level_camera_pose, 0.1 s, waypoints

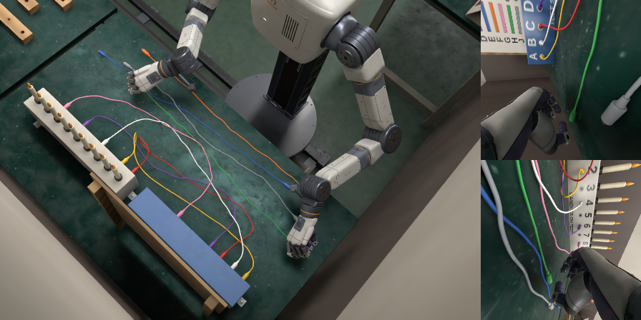R -237 1461 832, -59 67 45, -62 -3 -78, 9, tips 18 30 106, 18 64 108, 7 43 74, -10 40 66, -22 40 59. L 335 1459 243, 44 67 -60, 80 2 60, 9, tips 18 -30 106, 18 -64 108, 6 -43 74, -10 -41 66, -22 -39 59. Base. Camera 1490, 8 93 35, 100 -9 0
R441865458441567545438497422009t500500500i500500500m500500500r500500500l500500500 L584865311544567440580502560009t500500500i500500500m500500500r500500500l500500500 B500500500

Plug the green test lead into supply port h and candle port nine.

R441868458440567544438497421004t500503498i500497499m500500499l500500499 L584869311544567440580501560004t500497499i500503498l501501500 B500500499
